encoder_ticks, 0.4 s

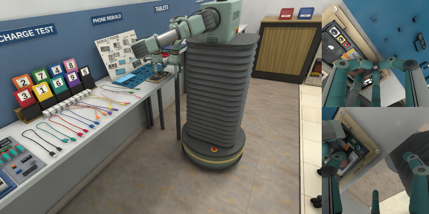R joints 81 -16 -107 106 -141 98 80, 288 162 817, 15 4 -99, -95 -27 -16, 142, tips 0 -80 146, 68 39 146, -67 39 146. L joints 69 45 -87 123 -146 103 43, 411 184 818, 10 -3 -99, 99 -6 10, 17, tips 0 18 132, 14 -7 132, -15 -6 132. Torso joints 349. Base. Camera -328 1200 1310, 49 -68 -54, -84 -54 -8
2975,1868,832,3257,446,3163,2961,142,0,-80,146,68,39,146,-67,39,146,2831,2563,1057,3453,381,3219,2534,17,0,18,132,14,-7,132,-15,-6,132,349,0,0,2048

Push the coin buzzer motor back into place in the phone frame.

2966,1870,827,3249,451,3156,2953,128,0,-76,147,67,39,146,-67,39,146,2832,2565,1057,3454,382,3220,2533,2,0,15,131,11,-5,129,-10,-5,129,349,0,0,2048
